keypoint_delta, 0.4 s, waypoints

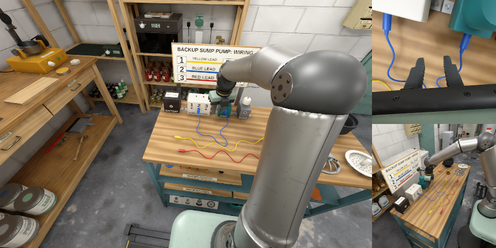R 159 485 532, -2 99 11, 98 0 19, 31. Base. Camera 581, 0 74 67, 100 0 0

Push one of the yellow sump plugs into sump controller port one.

R424504460493500471480501519 B500500500
